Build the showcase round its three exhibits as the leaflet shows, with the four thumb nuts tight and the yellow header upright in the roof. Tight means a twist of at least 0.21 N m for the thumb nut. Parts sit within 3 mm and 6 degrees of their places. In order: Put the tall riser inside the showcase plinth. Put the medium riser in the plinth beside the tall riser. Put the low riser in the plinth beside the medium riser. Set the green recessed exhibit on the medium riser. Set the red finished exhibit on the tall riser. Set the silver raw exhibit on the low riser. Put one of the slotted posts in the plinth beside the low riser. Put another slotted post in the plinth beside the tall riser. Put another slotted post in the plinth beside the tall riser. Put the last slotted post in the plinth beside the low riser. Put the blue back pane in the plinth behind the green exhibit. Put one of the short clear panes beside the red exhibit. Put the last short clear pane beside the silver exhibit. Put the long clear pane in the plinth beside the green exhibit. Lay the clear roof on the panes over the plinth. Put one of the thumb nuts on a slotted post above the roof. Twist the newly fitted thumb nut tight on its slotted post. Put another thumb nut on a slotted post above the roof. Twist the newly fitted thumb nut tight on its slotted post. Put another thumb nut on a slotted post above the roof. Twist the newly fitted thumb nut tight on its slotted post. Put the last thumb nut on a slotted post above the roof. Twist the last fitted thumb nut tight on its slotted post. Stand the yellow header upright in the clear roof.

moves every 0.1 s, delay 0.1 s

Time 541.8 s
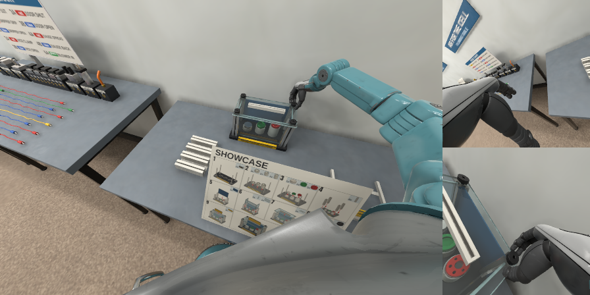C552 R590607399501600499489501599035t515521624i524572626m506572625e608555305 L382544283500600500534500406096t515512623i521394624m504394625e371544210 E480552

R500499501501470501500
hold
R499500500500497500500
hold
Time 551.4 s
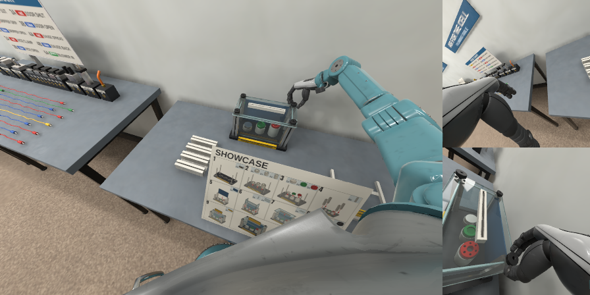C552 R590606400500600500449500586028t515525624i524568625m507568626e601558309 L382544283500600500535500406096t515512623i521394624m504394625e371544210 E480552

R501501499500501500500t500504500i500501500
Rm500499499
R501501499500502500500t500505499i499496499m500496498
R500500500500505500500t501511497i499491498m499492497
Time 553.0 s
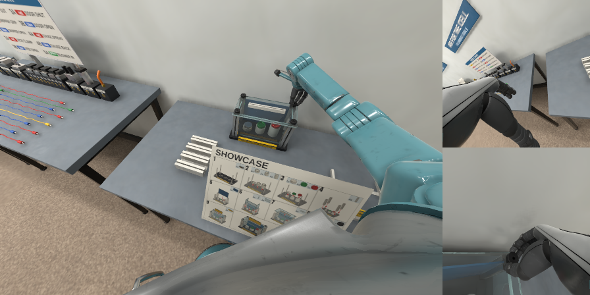C552 R589606400499600500588501547020t516529624i523564625m506564625e586562316 L382544283500600500535500406096t515512623i521394624m504394625e371544210 E480552

hold
hold
R500500500500500500500t500516495
hold
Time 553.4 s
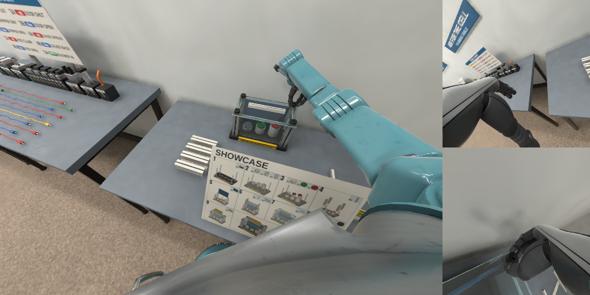C552 R589606400500600500597500522020t516529624i523564625m506563625e575558321 L382544283500600500534500406096t515512623i521394624m504394625e371544210 E480552

hold
R500499499500499500500t500511497i499494498m500495498
R500500499500495500500t500502500i500499500m500499500
R500500500500481500500t500499500i500501500m500501500
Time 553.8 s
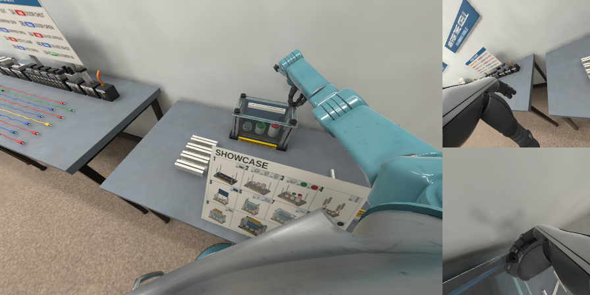C552 R589606400500600500597500523020t516529624i523565625m506564625e575558321 L382544283500600500534500406096t515512623i521394624m504394625e371544210 E480552

R500500500500466500500t500499500i500501500m500501500
R501500499500456500500t500498500i500502500m500502500
R501500499500452500500t500498500i500502500m500503500
R500500499500449501500t499494500i500506500m500507500e543497475
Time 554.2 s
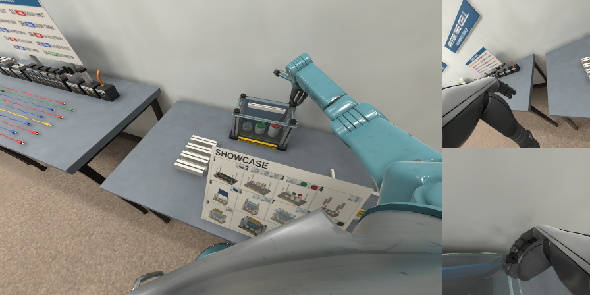C552 R589606400500600500580500560024t516527624i524567625m506565625e590564314 L382544283500600500534500406096t515512623i521394624m504394625e371544210 E480552

R500500500500448501500
R501499500500449501500t499496500m501504500
R500500500500450501500i500501500
R501499501500452501500
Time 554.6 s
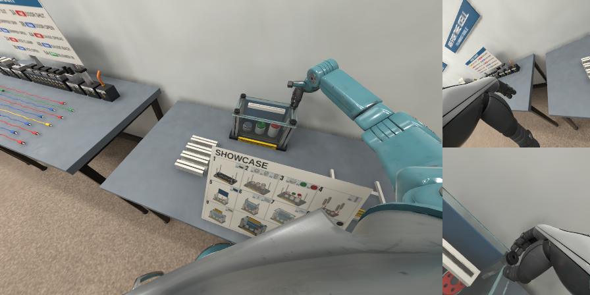C552 R589607399501600499519500598035t515522624i524572625m506572625e604563305 L382544283500600500535500406096t515512623i521394624m504394625e371544210 E480552

R501500501500454501500
R501499502501460501500
R500500501501476501500
hold
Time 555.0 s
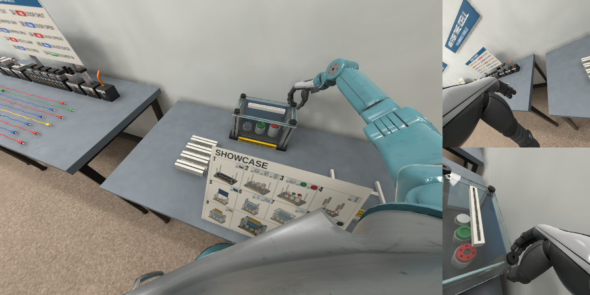C552 R590607399500600500456500590036t515521624i524572625m507572625e602560308 L382544283500600500535500406096t515512623i521394624m504394625e371544210 E480552

R500500500500498500500
hold
R500500500
hold
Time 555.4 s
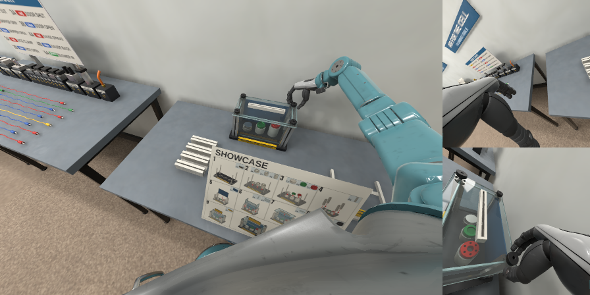C552 R590606399499600500448500586036t515521624i524572625m507572625e600560309 L382544283500600500534500406096t515512623i521394624m504394625e371544210 E480552

Rt500501500m500499500
Rt500506500i500494500m500495500
R500500500500501500500i500490500
Rt500505500i500495500m500495500
Rt500504500i500495500m500495500
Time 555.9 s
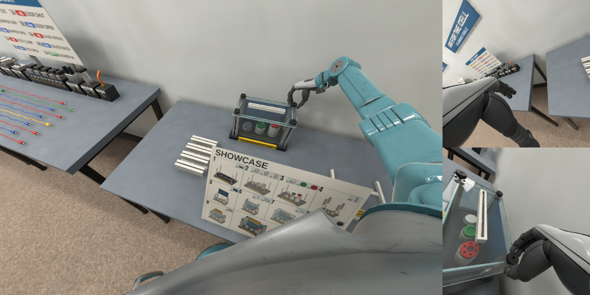C552 R590606399499600500449500586025t515527624i524566626m506568625e600560309 L382544283500600500534500406096t515512623i521394624m504394625e371544210 E480552

R501500500500501499500t500504500i500500499m500495500
Rt500500499i500498500m500499500
R500501499500503500500t500507498i499495499m500496498
R500501499500505500500t501513496i499491498m499494497
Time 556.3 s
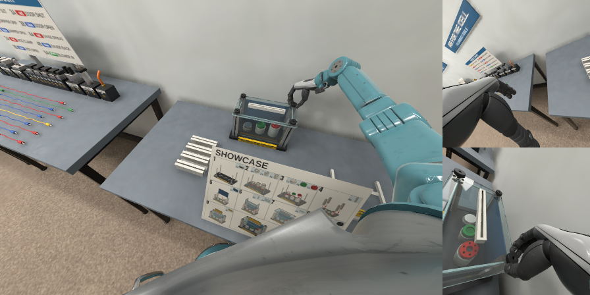C552 R590606400500600500450500587023t515528624i524566626m507566626e601560309 L382544283500600500535500406096t515512623i521394624m504394625e371544210 E480552

R500500499500516500500
R500500499499530500500t501513496m500493497e511509488
R500500499500541500500t502515496i498491497m500492497
R500500500500547500500e499511496
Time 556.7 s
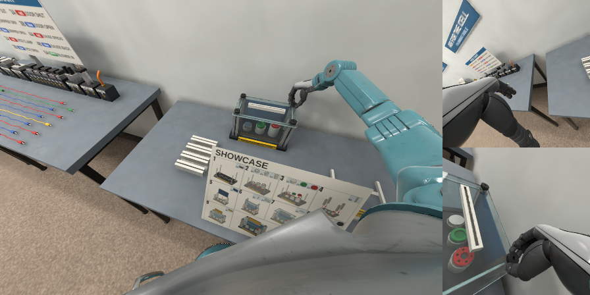C552 R590606399500600499478501598020t514530623i524565626m506565625e604561306 L382544283500600500535500406096t515512623i521394624m504394625e371544210 E480552

R500500500500550500500
R500500500500551500500i498490497
R500500500500551500500
R500500500500550500500
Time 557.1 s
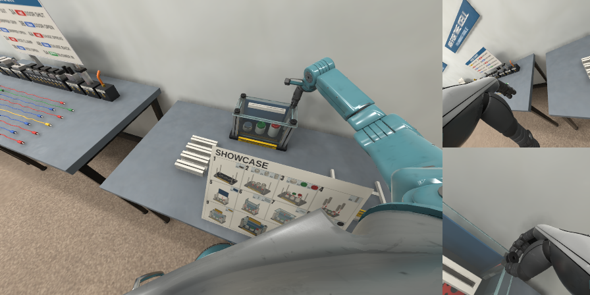C552 R589606399500600500547501588020t515530624i524565625m506565625e600565307 L382544283500600500535500406096t515512623i521394624m504394625e371544210 E480552

R500500500500549499500
R500500500500546499500
R500500500500541499500
R500500500500527499500
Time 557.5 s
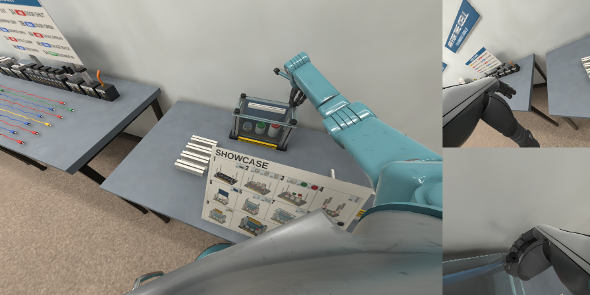C552 R589606400499600500593501538020t515530624i524564625m506564625e583564316 L382544283500600500535500406096t515512623i521394624m504394625e371544210 E480552

hold
hold
hold
hold
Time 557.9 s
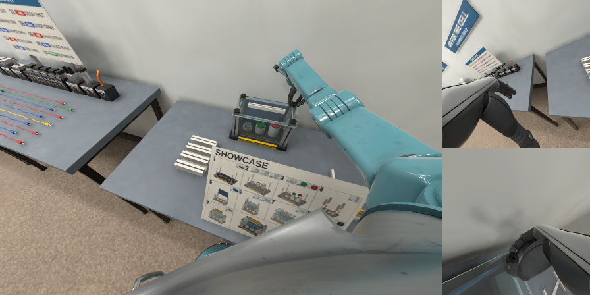C552 R589606400500600500598500522020t515529624i524564625m506564625e573559321 L382544283500600500534500406096t515512623i521394624m504394625e371544210 E480552

R500500499500499500500t501509498i499495499m500496499
R500500499500495500500t500501500i500499500m500499500
R501500500500481500500t500499500i500501500m500501500
R501500500500467500500t500499500i500501500m500502500
R501500499500457500500t500498500i500502500m500502500e549514475
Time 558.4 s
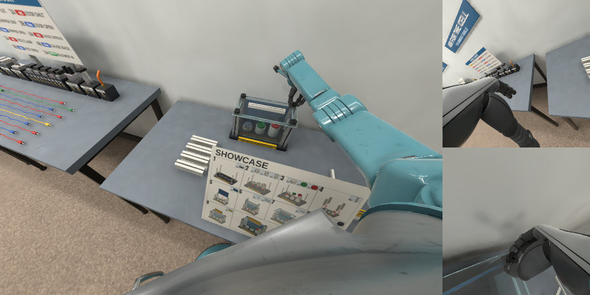C552 R590606400500600500592500539023t516527624i524565626m506565625e583565316 L382544283500600500535500406096t515512623i521394624m504394625e371544210 E480552

R500500499500451501500t499498500i500503500m500503500
R500500499500448501500t499494500i500506500m500505500
R500499500500447501500t499495500m500505500
R500499500500448501500
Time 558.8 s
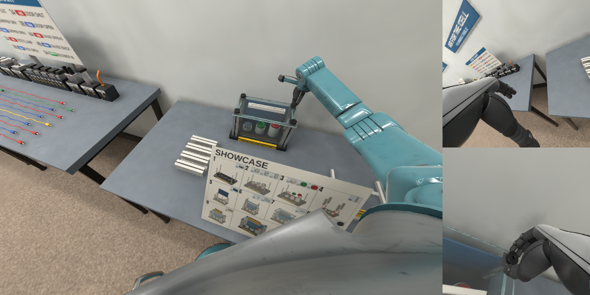C552 R590607399501600500545500589031t515524624i524570626m506570625e600566306 L382544283500600500534500406096t515512623i521394624m504394625e371544210 E480552

R500499500500450501500t500499500
R501500501501451501500e507488500
R501499502501453501500
R501498501501460501500
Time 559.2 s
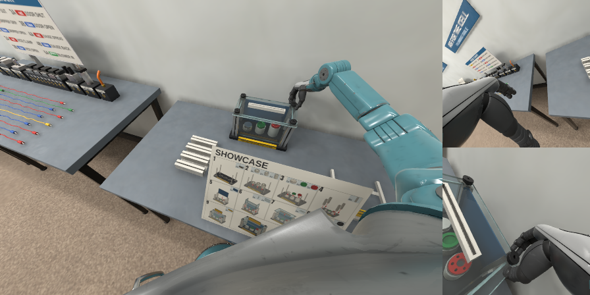C552 R589607399501600499483501599036t515521624i524572626m506572625e604563305 L382544283500600500535500406096t515512623i521394624m504394625e371544210 E480552

R499499501501476501500
hold
R500500500
hold
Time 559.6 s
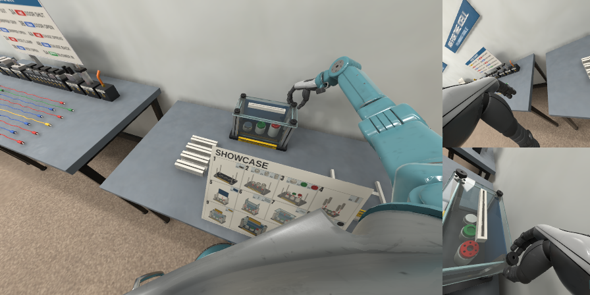C552 R590606399500600500448500586036t515521624i524572626m506572625e600560309 L382544283500600500535500406096t515512623i521394624m504394625e371544210 E480552

Rt500502500i500498500m500499500
Rt500505500i500494500m500495500
Rt500505500i500494500
R500500500500501500500t500505500i500494500m500495500
Rt500504500i500495500m500495500
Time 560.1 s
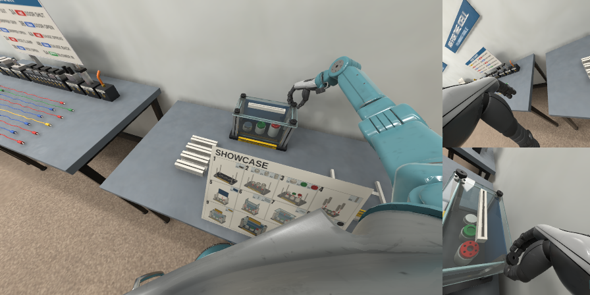C552 R590606399500600500449500586028t515525624i524568626m506568625e600560309 L382544283500600500534500406096t515512623i521394624m504394625e371544210 E480552

R500500500500501500500t500504500i500499500m500495500
R500500500500501500500t500501499i499497499m500499499
R500500499500503500500t501508498i499494498m500497498
R500500499500506500500t501513496i499491497m500494497
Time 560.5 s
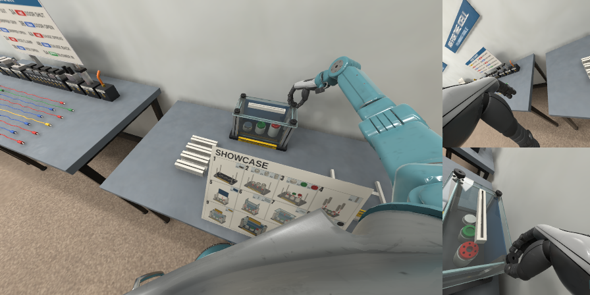C552 R590606400500600500450500587023t515527625i524566626m506566626e600560309 L382544283500600500534500406096t515512623i521394624m504394625e371544210 E480552

R500500499499518500500i499492498e506510491
R500500499499534500500t502513497i499492498m500493498e505517488
R500500500500545500500t503514496m500492497
R500500500500550500500t503515496i498491498
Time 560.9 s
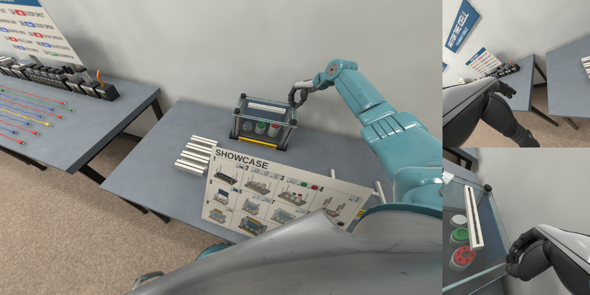C552 R589606399500600499482501598020t514530624i525564625m506566625e603566305 L382544283500600500534500406096t515512623i521394624m504394625e371544210 E480552

R500500500500551500500t503515495i498490497m499491496
R500500500500551500500m499491497
R500500500500551499500
R500500500500550499500
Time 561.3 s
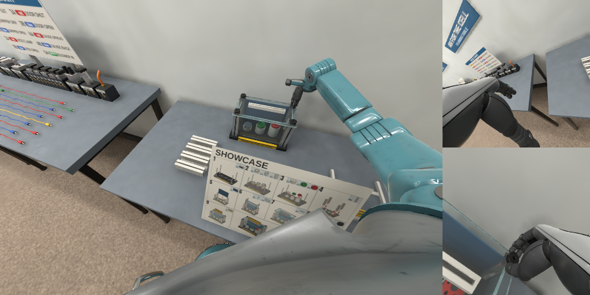C552 R589607399499600500544501590020t515530624i525564626m506565625e598568307 L382544283500600500535500406096t515512623i521394624m504394625e371544210 E480552

R500499500500547499500
R500499500500543500500
R500500500500537500500
R499499499500523499500
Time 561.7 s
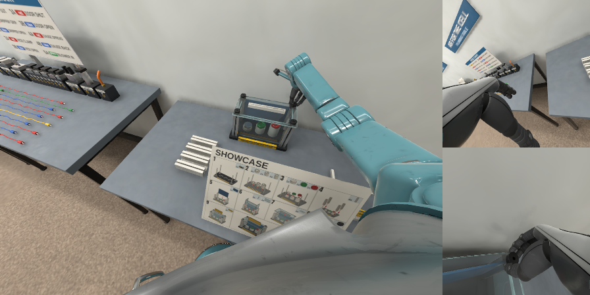C552 R589607400499600500591501542020t515529624i525564625m506564625e580565317 L382544283500600500535500406096t515512623i521394624m504394625e371544210 E480552

hold
hold
hold
hold
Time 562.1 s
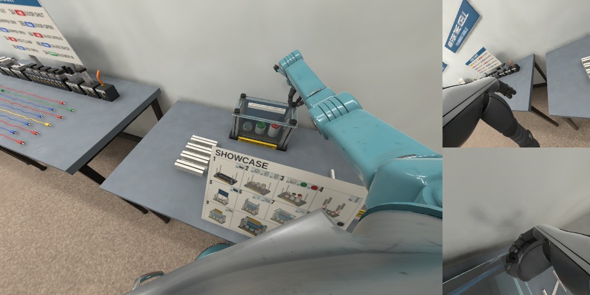C552 R589607399500600500598500522020t515529624i525564625m506564625e573560320 L382544283500600500534500406096t515512623i521394624m504394625e371544210 E480552

Rt501508498i499495499m500497499
R500500500500495501500t500499500i500499500m500499500
R500500500500480501500i500501500m500501500
R500500500500465500500t500499500i500502500m500502500
R500500499500456500500t500499500i500502500m500502500
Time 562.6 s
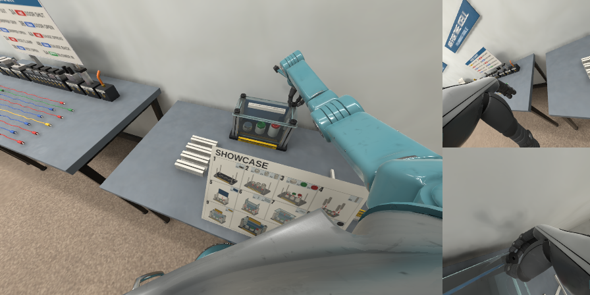C552 R589606400500600500595500533023t515527624i525565626m506565625e577563319 L382544283500600500535500406096t515512623i521394624m504394625e371544210 E480552

R500500499500451500500t500498500i500502500m500503500e547510474
R500500500500449501500t500494500i499506500m500505500
R500500500500448501500t500495500m500505500
R501499500500448501500
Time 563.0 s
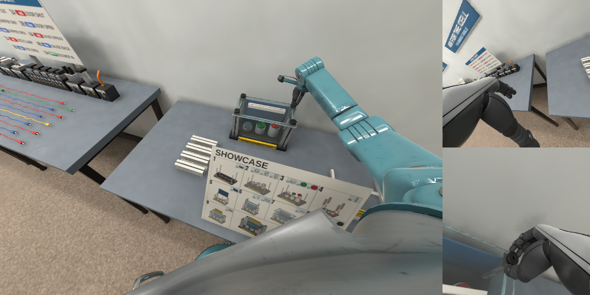C552 R589607399501600500554500584028t515525624i525568626m506569625e595569309 L382544283500600500534500406096t515512623i521394624m504394625e371544210 E480552

R501499500500449501500m501502500
R501500500500451501500
R501499501501453501500
R501499501501460501500
